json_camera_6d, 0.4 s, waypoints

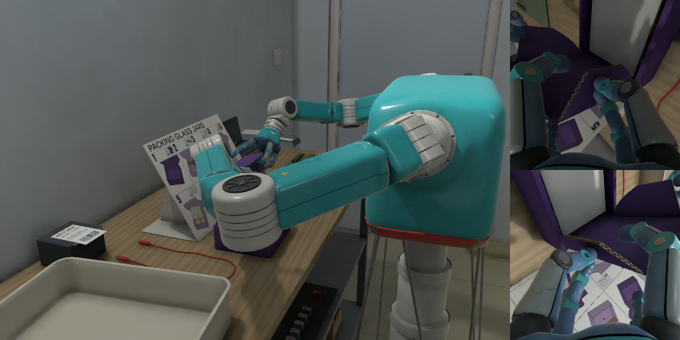R 4 -4 1299, -37 84 -39, -86 -47 -19, 72, tips 0 -7 123, 40 0 123, 0 79 121, -9 0 124. L -52 53 1129, 18 39 90, 60 68 -42, 73, tips 0 8 124, 40 0 123, 0 -78 121, -7 0 123. Base. Camera 584, -3 -95 -32
{"right": {"position": [0.004, -0.004, 1.299], "rotation": [0.343, -0.262, -0.902, -0.863, -0.467, -0.193], "gripper": 0.072, "thumb": [0.000, -0.007, 0.123], "index": [0.040, 0.000, 0.123], "middle": [0.000, 0.079, 0.121], "ring": [-0.009, 0.000, 0.124]}, "left": {"position": [-0.052, 0.053, 1.129], "rotation": [0.780, -0.616, 0.111, 0.600, 0.684, -0.415], "gripper": 0.073, "thumb": [0.000, 0.008, 0.124], "index": [0.040, 0.000, 0.123], "middle": [0.000, -0.078, 0.121], "ring": [-0.007, 0.000, 0.123]}, "base": [0.000, 0.000, 0.000]}

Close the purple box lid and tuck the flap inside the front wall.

{"right": {"position": [0.011, 0.014, 1.268], "rotation": [0.393, -0.222, -0.892, -0.836, -0.490, -0.247], "gripper": 0.071, "thumb": [0.000, -0.007, 0.123], "index": [0.039, 0.000, 0.123], "middle": [0.000, 0.079, 0.121], "ring": [-0.006, 0.000, 0.123]}, "left": {"position": [-0.026, 0.066, 1.136], "rotation": [0.875, -0.481, 0.065, 0.463, 0.786, -0.409], "gripper": 0.070, "thumb": [0.000, 0.006, 0.122], "index": [0.040, 0.000, 0.123], "middle": [0.000, -0.078, 0.120], "ring": [-0.007, 0.000, 0.123]}, "base": [0.000, 0.000, -0.001]}
